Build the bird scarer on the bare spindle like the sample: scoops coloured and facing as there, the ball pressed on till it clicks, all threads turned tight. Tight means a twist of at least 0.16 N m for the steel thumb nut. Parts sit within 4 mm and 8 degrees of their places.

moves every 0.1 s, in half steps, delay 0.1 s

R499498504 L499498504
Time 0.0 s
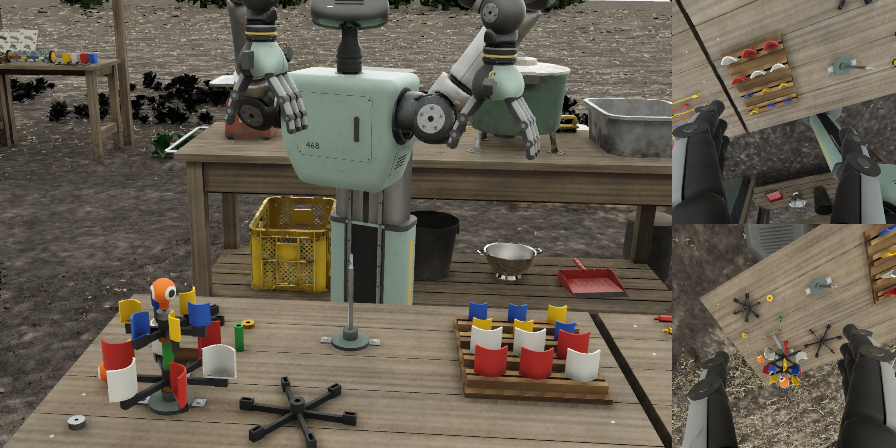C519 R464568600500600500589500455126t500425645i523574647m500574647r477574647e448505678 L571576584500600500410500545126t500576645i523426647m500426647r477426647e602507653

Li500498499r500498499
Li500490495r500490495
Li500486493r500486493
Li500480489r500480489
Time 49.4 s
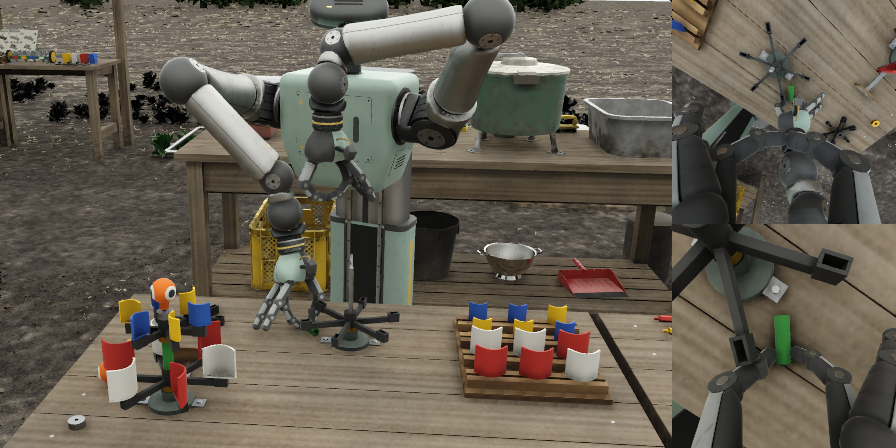C519 R483677612518594471416500446014t500483645i523603629m500514647r477603629e419556645 L495609604500600500411500455000t500510628i523409638m500496630r477406636e568522605

Rt500511496i500494505m500485494r500494505
Rt500506498i500494505m500491497r500494505
Rt500505499i500494505m500494498r500494505
Ri500494505m500493497r500494505
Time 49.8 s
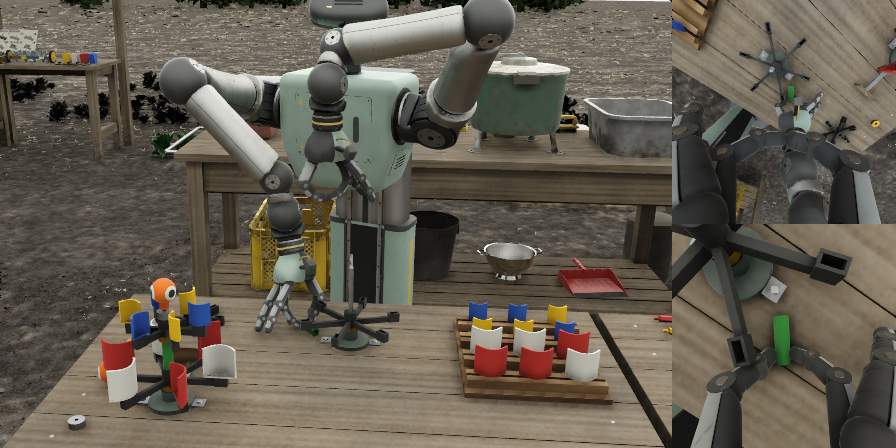C519 R482678611518594472416500446012t500483644i523597634m500513646r477597634e419556645 L495609604500600500411500455000t500510628i523409638m500496630r477406636e568522605

Ri500495504r500495504
Rt500506498m500490496
Rt500505498i500498501m500491497r500498501
Rt500504498m500492497
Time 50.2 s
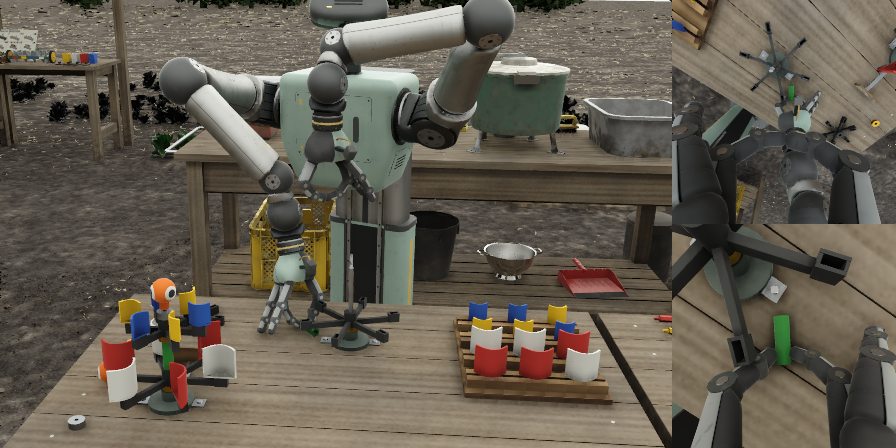C519 R482678611518594471416500446012t500483645i523591639m500513646r477591639e419556645 L495609604500600500411500455000t500510628i523409638m500496630r477406636e568522605

R499498504
R493488511
R489476518
R485466526
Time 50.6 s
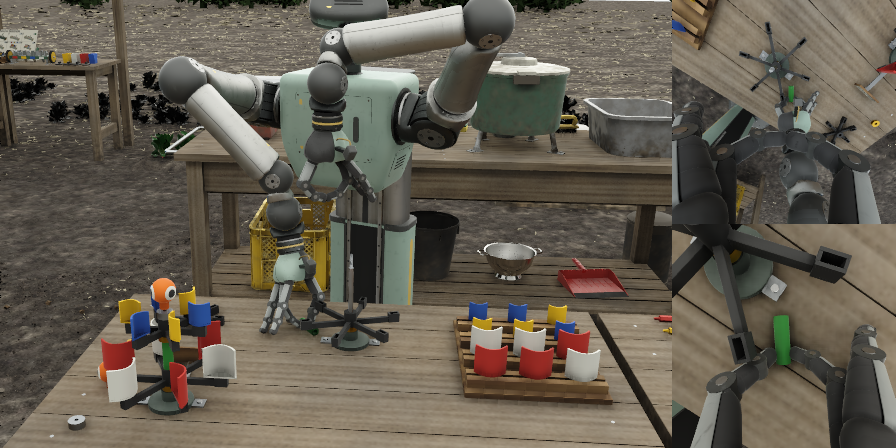C519 R482677612518594471416500446013t500483644i523586642m500513646r477586642e418555646 L495609604500600500411500455000t500510628i523409638m500496630r477406636e568522605

R483458526501504498500
R479452513507526488500
R475452501514550479500
R470454497521566473500e442490543
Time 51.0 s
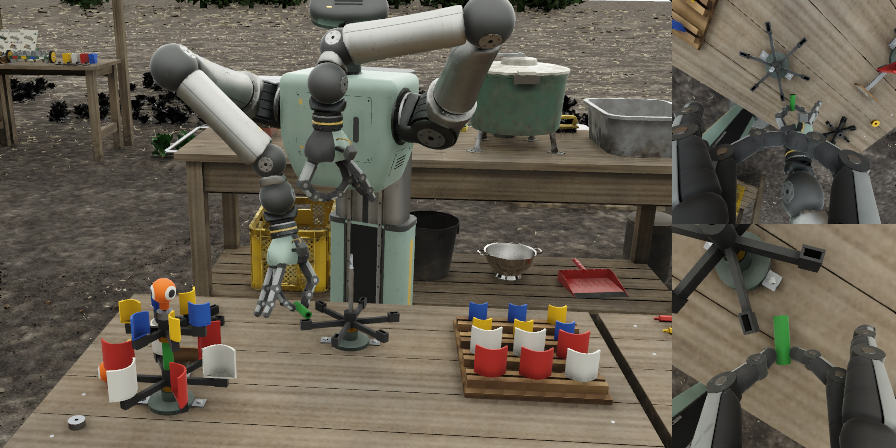C519 R478668616520594472412504453013t500483644i523585642m500513646r477585642e412549651 L496609604500600500411500455000t500510628i523409638m500496630r477406636e569522605

R467454494524576468500t500505498e439492548
R469458495524580468500t500507498i500504497m500490496r500504497
R469460495526584469500t500508497m500488495
R469460495530586468500t500509497m500486494
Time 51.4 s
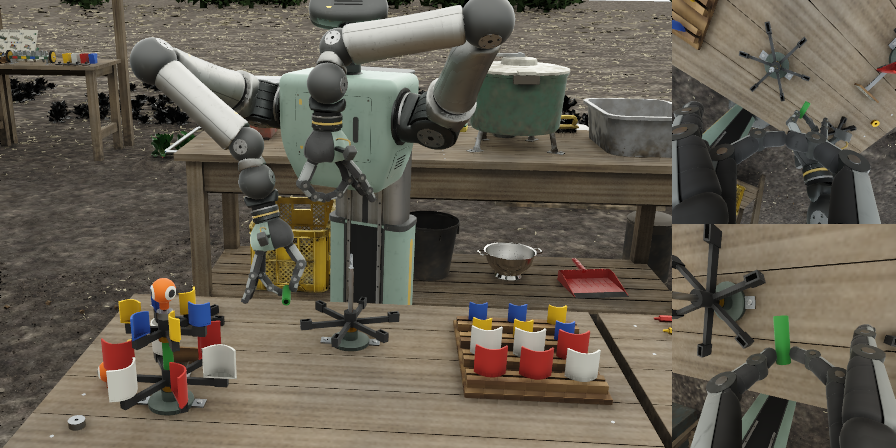C519 R471659615526593475405529507012t500483644i523585642m500513646r477585642e399547661 L495609604500600500411500455000t500510628i523409638m500496630r477406636e569522605

R467460495530588468500t500510496i500504497m500484493r500504497
R467460495532590469500t500511496m500482492e460510541
R469460495535588470500e466502540
R470460492535586470500e469506537
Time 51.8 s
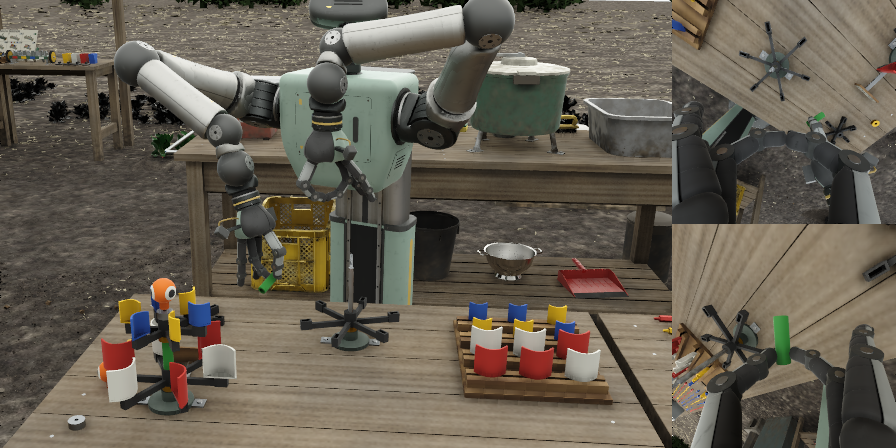C519 R464649613534591477446539575011t500484644i523584643m500513646r477584643e387550673 L495609604500600500411500455000t500510628i523409638m500496630r477406636e569522605

R469460493537586470500e469512537
R469460493537580470500e473512535
R469460493537574472500
R469458493540570473500
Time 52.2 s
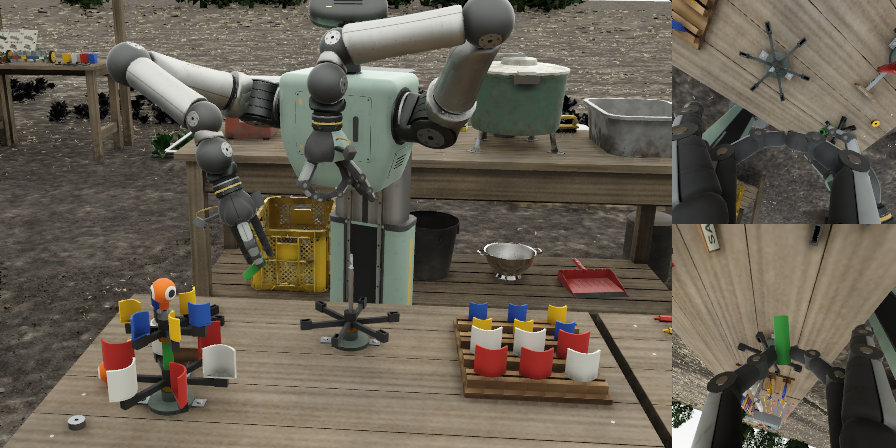C519 R458642612540589478501523597011t500484644i523584643m500513646r477584643e382551680 L495609604500600500411500455000t500510628i523409638m500496630r477406636e569522605

R469460495539566476500
R471460494539564478500
R469460493541566477500
R470460492545566478500e495502510 Lt500499499
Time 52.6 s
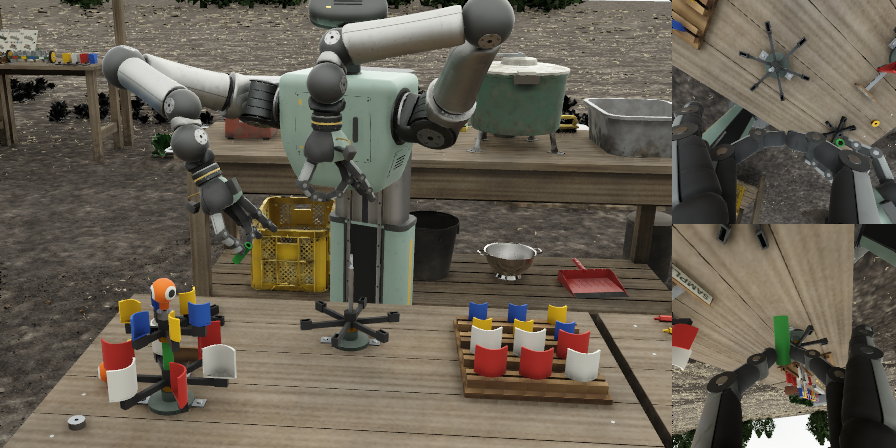C519 R451633610547587482551490585011t500484644i523584643m500513646r477584643e378554686 L495609604500600500411500455000t500510628i523409638m500496630r477406636e569522605

R469460493548568479500e496500507
R471460494550572480500e495506506
R471460494554578477500e492510509
R469460495556584477500
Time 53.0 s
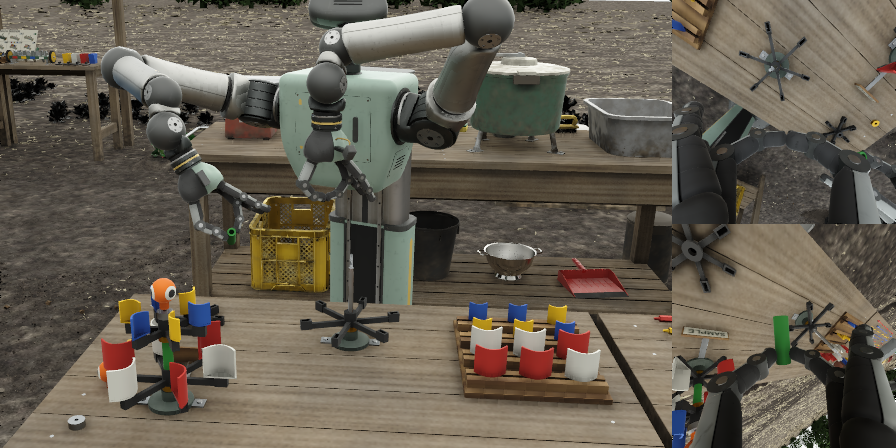C519 R444624608553584487580455540011t500484644i523584643m500513646r477584643e376555689 L495609604500600500411500455000t500510628i523409638m500496630r477406636e569522605

R469460495556586479500
R469460495561590479500
R471460494561588479500
R471460494563584479500e499500502
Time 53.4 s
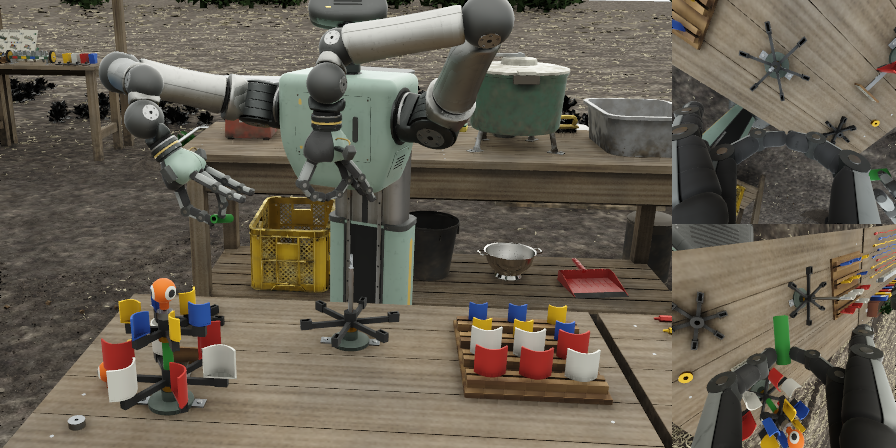C519 R437616607559580485572440465011t500484644i523584643m500513646r477584643e374558692 L495609605500600500411500455000t500510628i523409638m500496630r477406636e569522605

R471460494563580479500
R470462492563572479500
R470466492560562477500
R471472494556552479500e512488478
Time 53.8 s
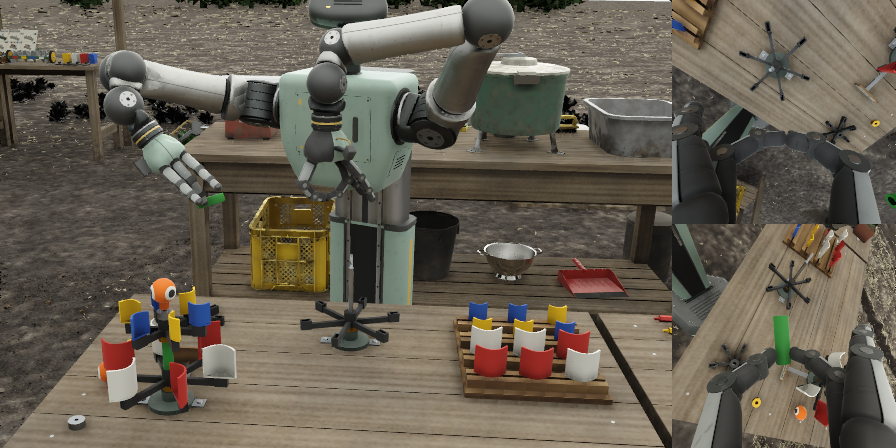C519 R430607605563576486525463411011t500484644i523584643m500513646r477584643e374558691 L495609605500600500411500455000t500510628i523409638m500496630r477406636e569522605

R475480495549542481500e516474483
R482494497534528488500e514476485 Lt500498499
R489508499519516494500e509492487
R496508501t500509497i500505497m500485494r500505497
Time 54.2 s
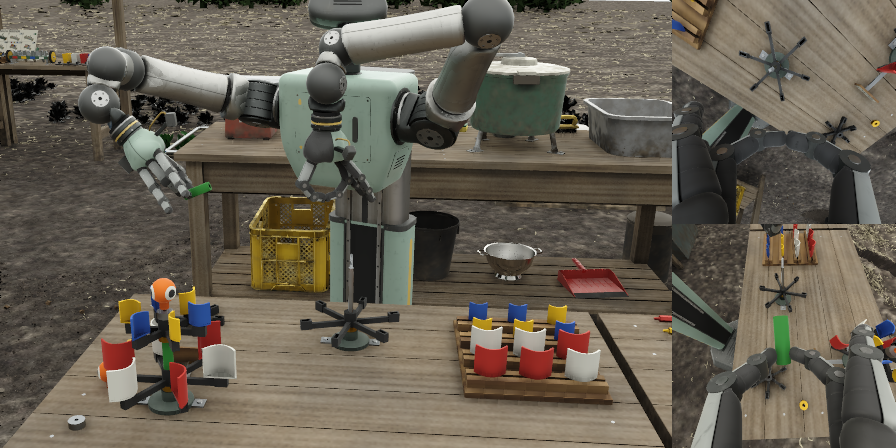C519 R424604604570571491490498400011t500484644i523584643m500513646r477584643e376554688 L495609604500600500411501455000t500510628i523409638m500496630r477406636e569522605

R501504502502502499500t500506498m500491497
Rt500504499m500493498
Ri500503498r500503498
Rm500492497
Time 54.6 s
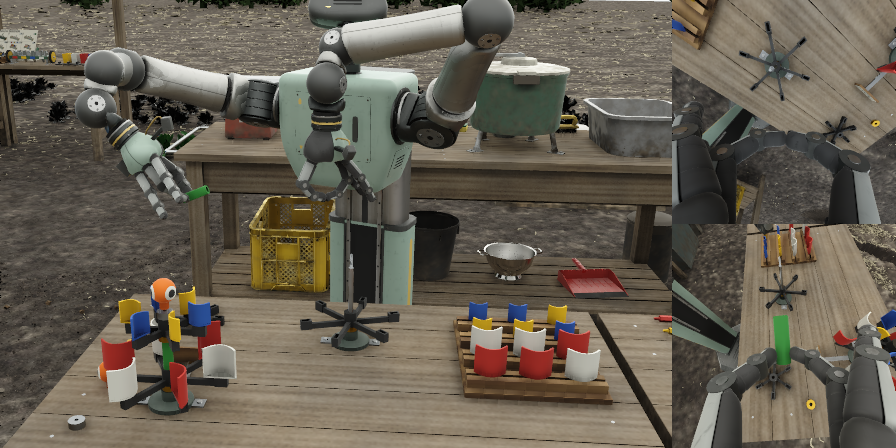C519 R424605604570571492488500401012t500483644i523588641m500513646r477588641e376555688 L495609605500600500411500455000t500510628i523409638m500496630r477406636e569522605

Ri500502499r500502499
R503498503
R505498503
hold
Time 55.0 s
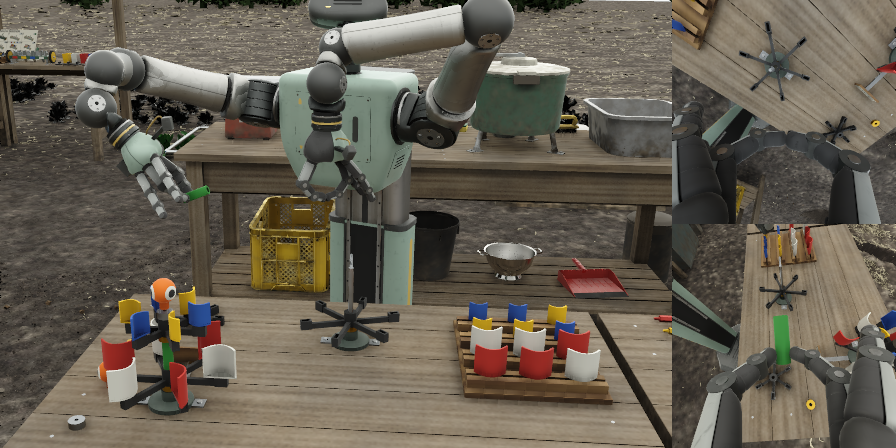C519 R424605604570571492488500401013t500483645i523589640m500513646r477589640e376555688 L495609604500600500411500455000t500510628i523409638m500496630r477406636e569522605

hold
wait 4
L488494502504502511500t500500499i500499499m500500499r500497498
L470490499508504525500t500506501i500495496m500492501r500496497
L444484496515504543500t500513501i500490493m500484501r500493494
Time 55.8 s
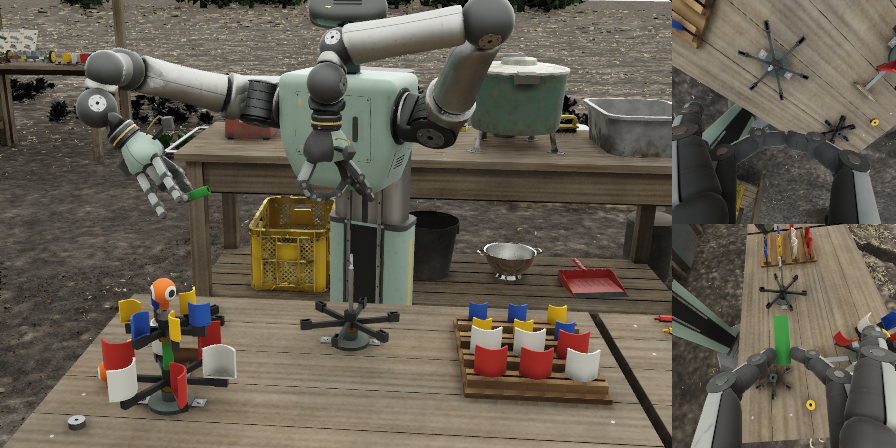C519 R424605604570571492488500401013t500483645i523590639m500513646r477590639e376555688 L493609605495600502410496456000t500511628i523409638m500495630r477405635e572525603

L421478495520504559500t500515502i500491493m500482501r500495496
L406474493522500571500t500511501i500493494r500496496e569586464
L404474494522496573500t500506500r500496496e560590469
L401476497522490573500i500498498m500498500e547594469
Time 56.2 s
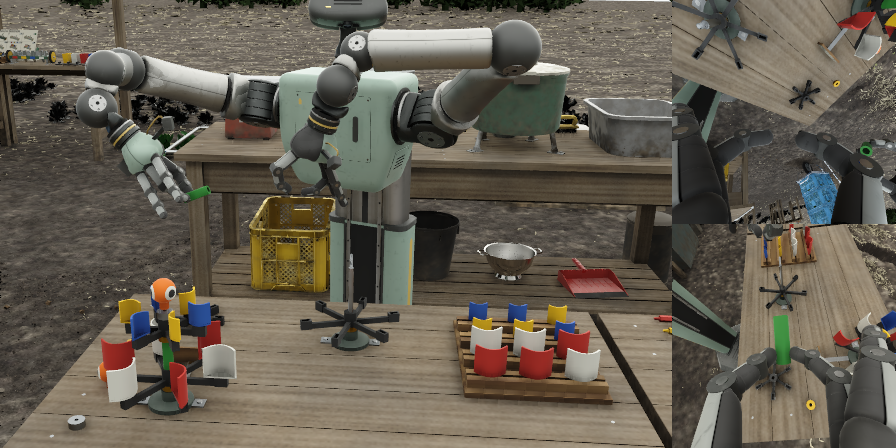C519 R424605604570571492488500401013t500483645i523590639m500513646r477590639e376555688 L477605603459590514416469455026t500523630i523401632m500479631r477400632e582536598

L397478498520484573500t500500499i500498498r500498498
L399484500517478568500
L408492499517474562500
L433506500512478546500i500498498
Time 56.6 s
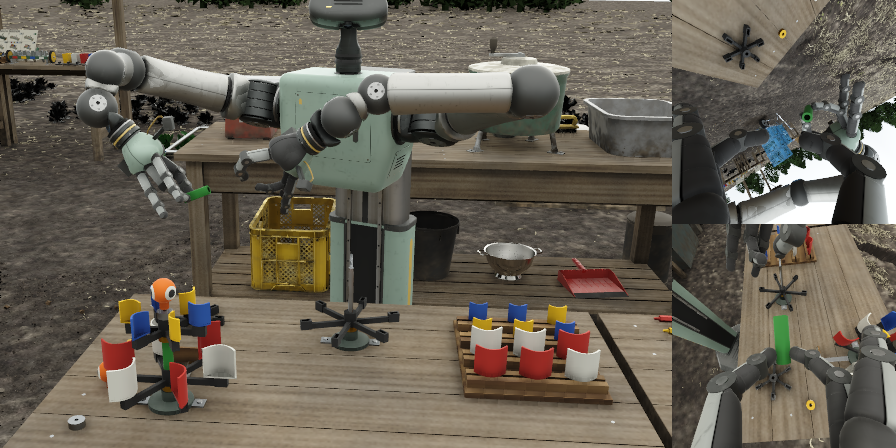C519 R424604604570571491488500401013t500483645i523590639m500513646r477590639e376555688 L454600602419556518445440442030t500525628i523403634m500477631r477397629e588555591

L463516501506486527500
L484512503502494514500
Li500496497
hold
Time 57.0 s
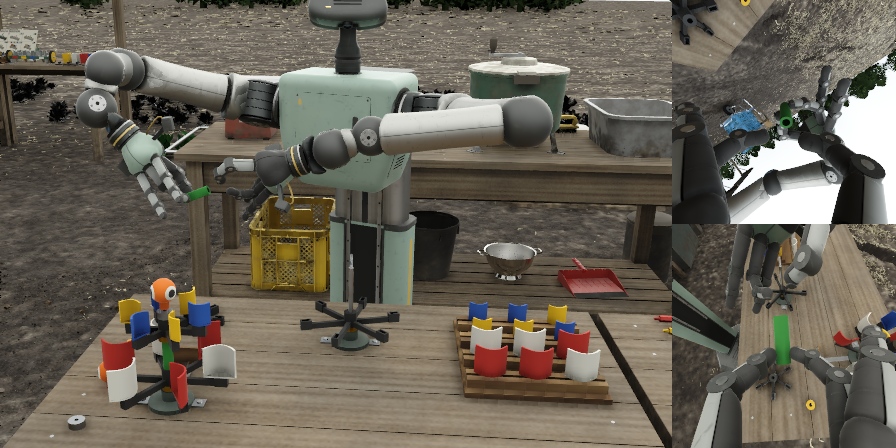C519 R424605604570571492488500401013t500483645i523590639m500513646r477590639e376555688 L443602602407535511467433433030t500524628i523405635m500477631r477397629e586567588

hold
Li500496496
Li500496496
hold
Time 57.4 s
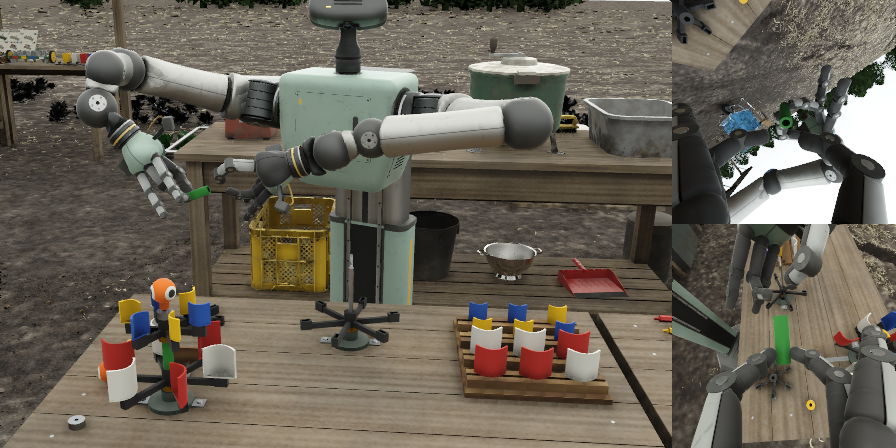C519 R424605604570571492488500401013t500483645i523590639m500513646r477590639e376555688 L444602602407535511467433433030t500524628i523401632m500477631r477397629e586567588

hold
L489502505499500496500
L475508508500500492500e462482491
L465512509e453484489
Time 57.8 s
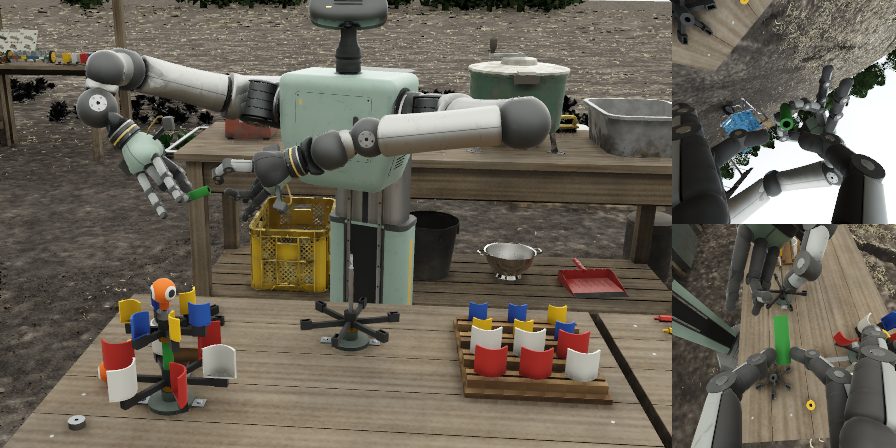C519 R425604604570571492488500401013t500483645i523590639m500513646r477590639e376555688 L442603602408536511466433434030t500524628i523401633m500477631r477397629e584566587

L463514507499500496500e455496489
L468512506499500498500e459504490
L476508505t500499501m500502500e470504492
L487506504t500495501m500505500
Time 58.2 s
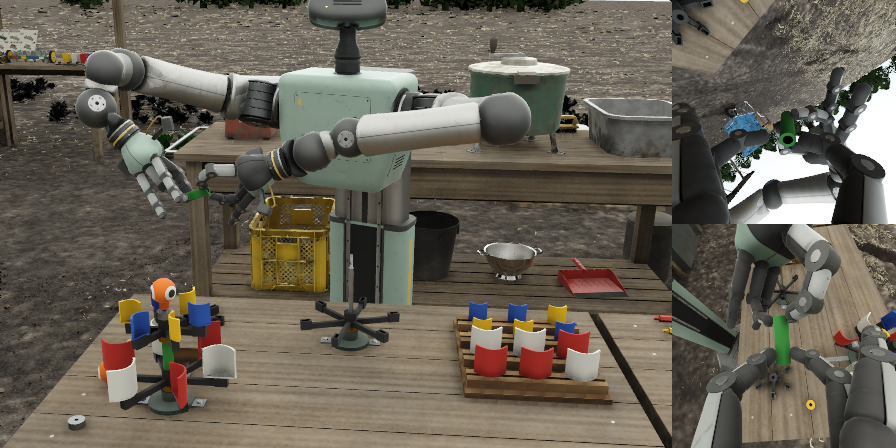C519 R424605604570571492488500401013t500483645i523590639m500513646r477590639e376555688 L434606603409539511464434434030t500524628i523401633m500477631r477397629e575565585

L495504504m500505500
Lt500496500m500505500
Lt500497500m500505500
Lt500497500m500505500
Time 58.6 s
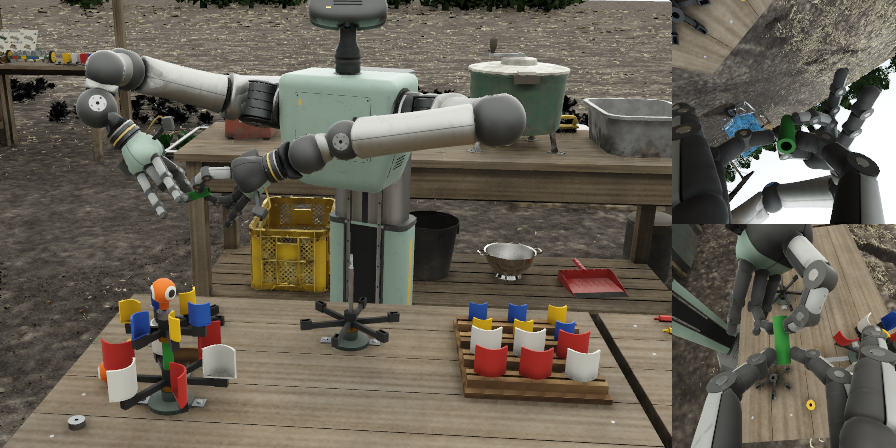C519 R424605604570571492488500401013t500483645i523590639m500513646r477590639e376555688 L433607603409539511464434434019t500520629i523401633m500483631r477397629e573565585

Lm500505500
Lt500496499m500505500
Lt500501499m500505500
Lt500499498i500497497m500503498r500501501
Lt500496497i500499499m500507495r500504504
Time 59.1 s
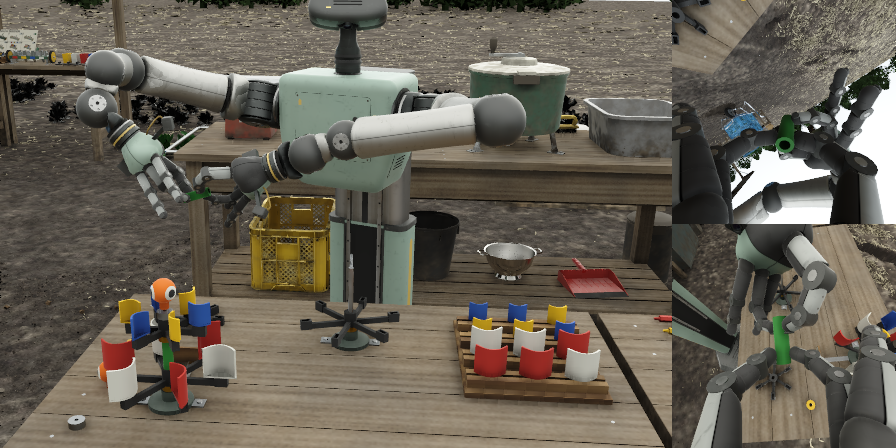C519 R424605604570571492488500401012t500483645i523590639m500513646r477590639e376555688 L433607603409539511464434434013t500518630i523401633m500487631r477397629e573565585

Lt500493496i500503502m500509494r500506505
Li500505504m500508495r500506505
Lt500493497i500505504m500509496r500506505
Li500503502r500506505
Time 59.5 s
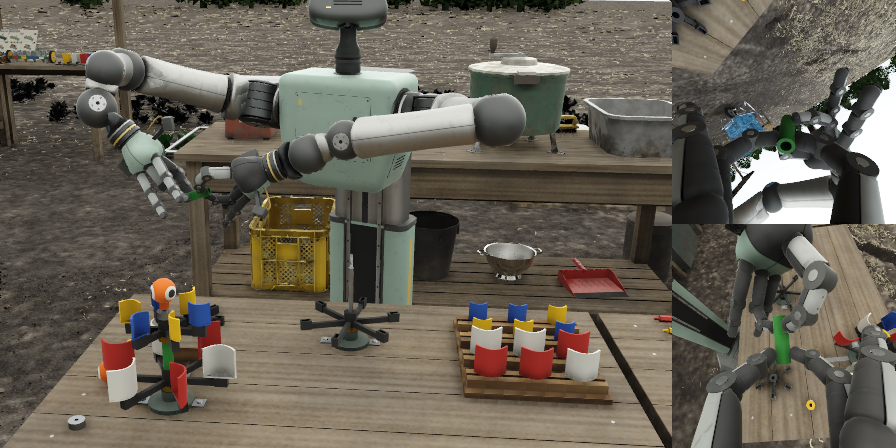C519 R424605604570571492489500401013t500483645i523590639m500513646r477590639e376555688 L433607603409539511464434434012t500518628i523408638m500488630r477403634e573565585

Rt500504499m500494498 Li500502501r500507505
Rt500501499m500498499 Li500502501m500509495
Rt500499500m500501500 Li500503502
Li500505503r500505503
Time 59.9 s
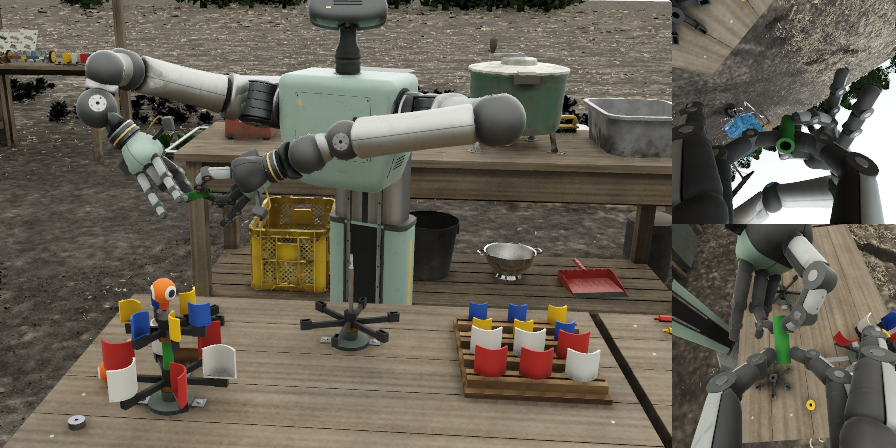C519 R424605604570571492489500401014t500482645i523590639m500514647r477590639e376555688 L433607603409539511464434434012t500518629i523411640m500488630r477410639e573565585

Rt500499500m500501500 Lr500506503
Rt500499500m500501500
Rt500496500m500503500 Li500502501r500504502
Rt500493500i500504497m500508500r500504497 Li500502501r500505502
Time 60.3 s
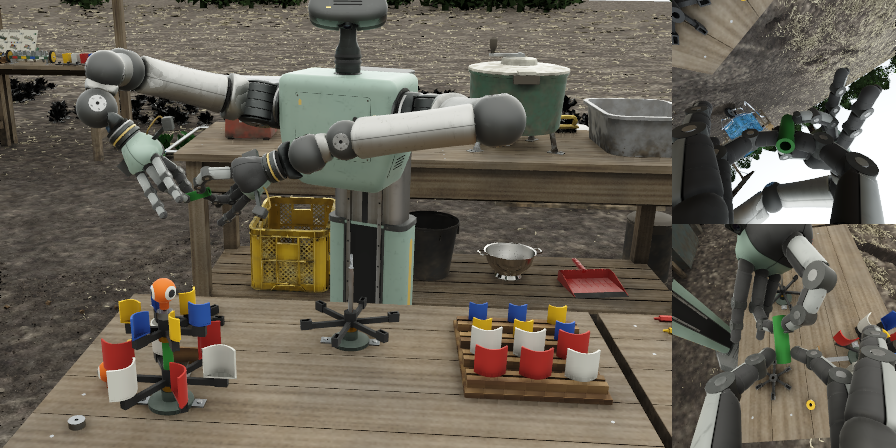C519 R424605604570571492488500401016t500481645i523590639m500515647r477590639e376555688 L433607603409539511464434434011t500518629i523415642m500488630r477416642e573565585

Rt500493500i500507495m500508500r500507495
Rt500496500i500510492r500510492 Li500502501r500505502
Rt500498500i500507494r500507494
Ri500505496r500505496
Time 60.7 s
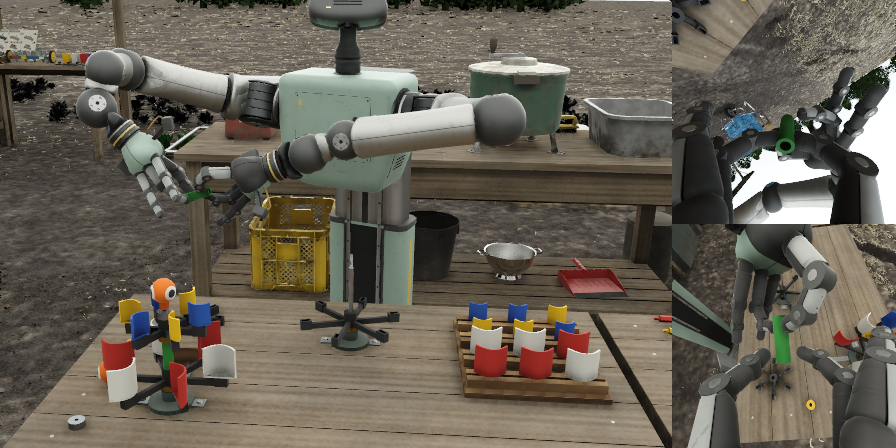C519 R424605604570571492488500401031t500475645i523597634m500523647r477597634e376555688 L433607603409539511464434434011t500518629i523417643m500488630r477422645e573565585

R501496502m500501500 Li500502501
R490484503r500507494
R480472504i500504496r500504496
R471458507e518456497
R467452508e524444497
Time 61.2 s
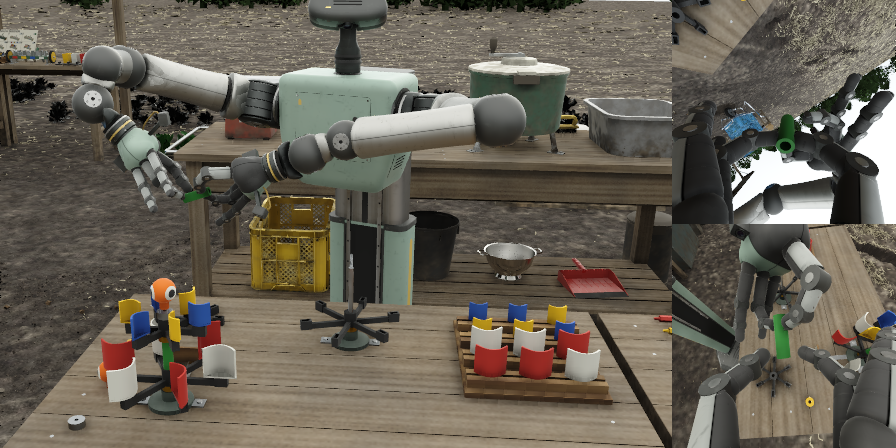C519 R422602604570571491488499401032t500475645i523600631m500524647r477602630e377553688 L433607603409539511464434434011t500518629i523419644m500488630r477422645e573565585

R464446511499500502500e530434501
R464452519499498509500i500502498e531436505
R459476550495490525500e523438528
R452504584490482543500
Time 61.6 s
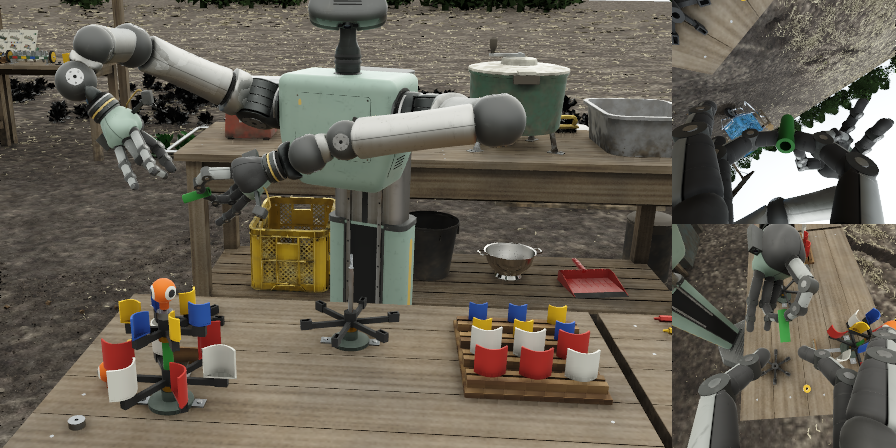C519 R414591606569572492489499401032t500475645i523598633m500524647r477602629e382540690 L433607603409539511464434434011t500518629i523419644m500488630r477422645e573565585

R446520604489474552500i500503498
R447526606491470553500
R446532604494466554500i500504496
R449536599497464551500i500503497
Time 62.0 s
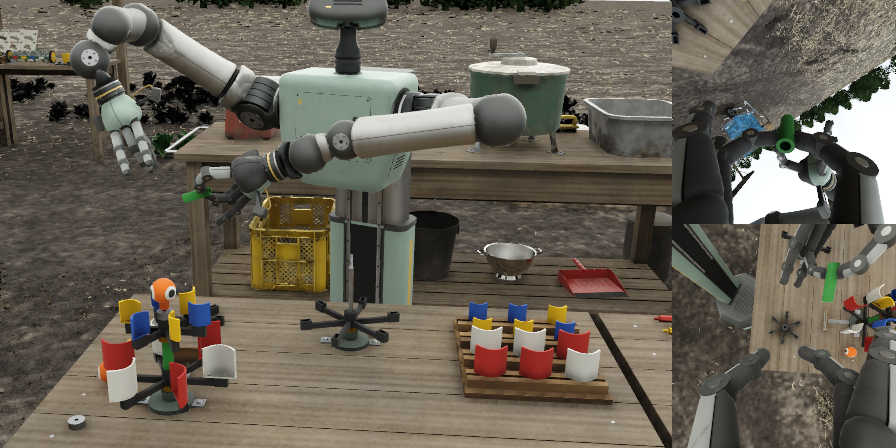C519 R402595626541591494508490401032t500475645i523599632m500524647r477602629e383530707 L433607604409539511464434434011t500518629i523419644m500488630r477422645e573565585

R452540594500466548500e504486560
R456544589503468545500e502494554
R471540563503478530500i500501499
R487534533503488516500
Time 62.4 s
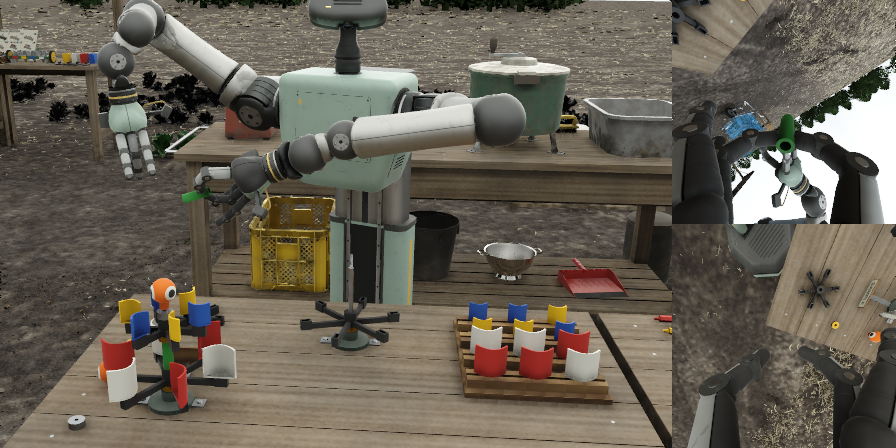C519 R390604646508600499535496406032t500475645i523602630m500524647r477602629e383528721 L433607603409539511464434434011t500518629i523419644m500488630r477422645e573565584

R495518512502496508500e491512497
Re494506494
hold
R505498503
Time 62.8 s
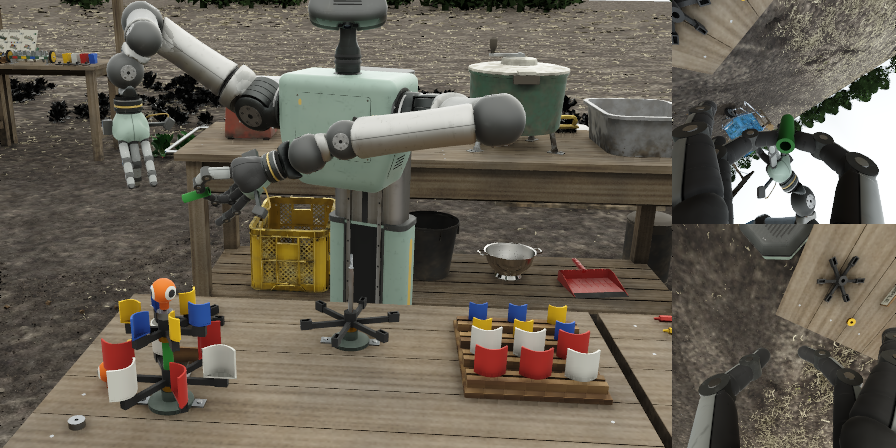C519 R387609650500600500540500408032t500475645i523602629m500524647r477602629e381530723 L433607603409539511464434434011t500518629i523419644m500488630r477422645e573565584

L505498503
L517498501498502494500
L533498498498506488500
L561500494497510476500
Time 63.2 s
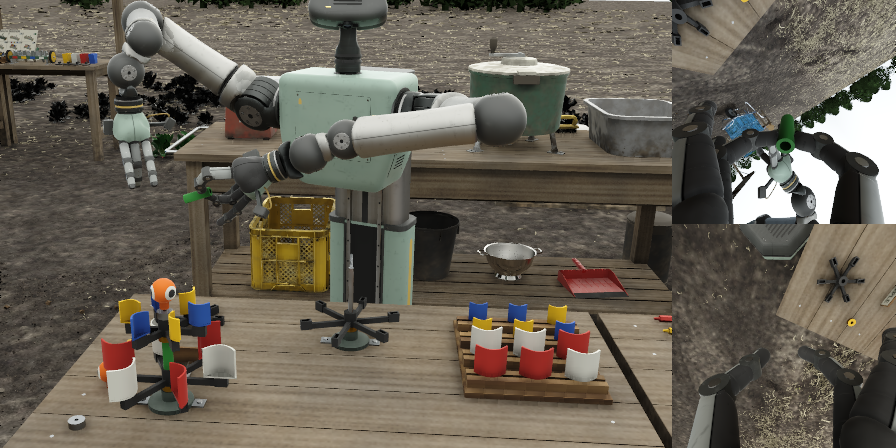C519 R388609650500600500540500408032t500475645i523602629m500524647r477602629e381530723 L435607603410542512461435435011t500518629i523419644m500488630r477422645e575563585

R502498501 L587502490494514466500
L605502489493516458500
L612502489492514452500e535438531
L612502489489510449500e523430533
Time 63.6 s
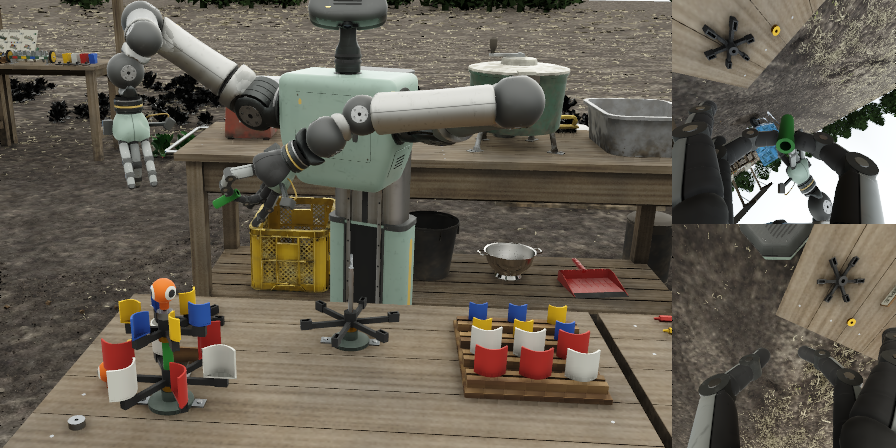C519 R388609650500600500540500408032t500475645i523602629m500524647r477602629e381530723 L451608601422560517443443440011t500518629i523419644m500488630r477422645e583556589

L610504489489508449500e511436530
L610506489489506449500e502442527
L610506489488504447500e492440528
L612508491485500446500
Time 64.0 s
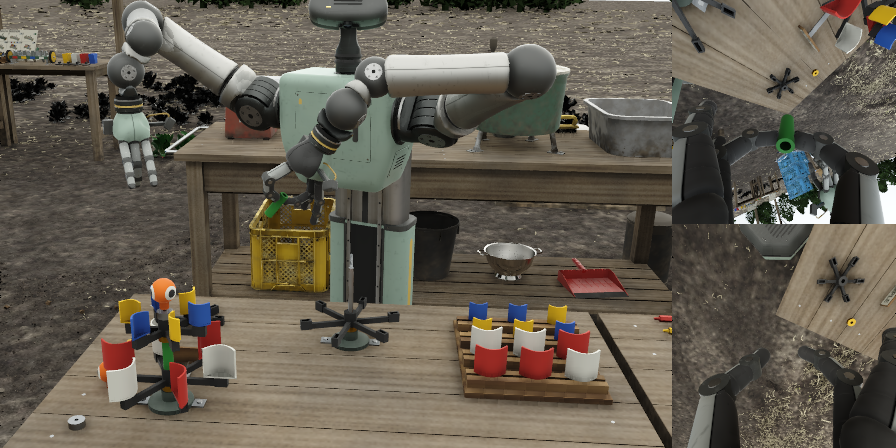C519 R388609650500600500540500408032t500475645i523602629m500524647r477602629e381530723 L475609599449585516423464448011t500518629i523419644m500488630r477422645e587543596

L610512491484496446500
L603518494485494450500
L592522493486492456500
L567526494490494467500e473474508
